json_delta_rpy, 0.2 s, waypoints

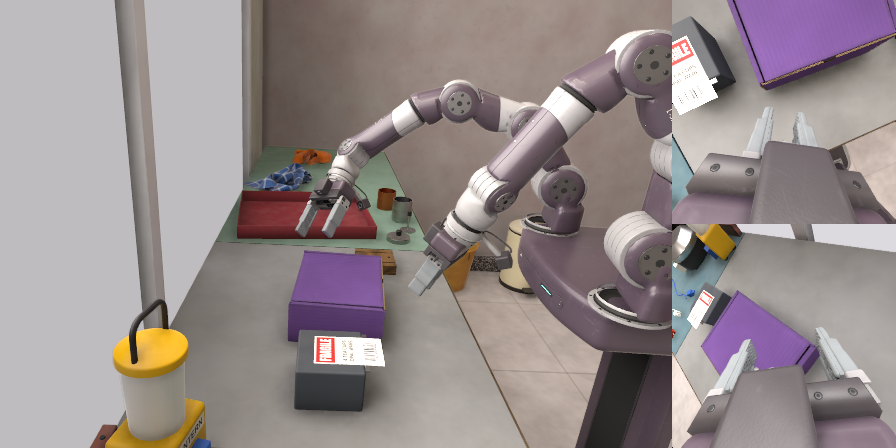R 616 -109 146, 34 67 -66, 69 -65 -30, 82. L 399 109 140, 39 -17 -90, -52 -85 -6, 30. Base. Camera 556 949 566, 1 -93 -36, -100 -4 6

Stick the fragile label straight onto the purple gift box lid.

{"right": {"position": {"x": -17.2, "y": -33.8, "z": 20.5}, "rotation": {"roll": -4.6, "pitch": 1.9, "yaw": -5.3}, "grip": 0.79}, "left": {"position": {"x": -10.3, "y": 17.6, "z": -11.1}, "rotation": {"roll": -0.3, "pitch": 1.0, "yaw": -12.7}}, "base": {"forward": 0.1, "left": 0.0, "turn_left": 0.0}}
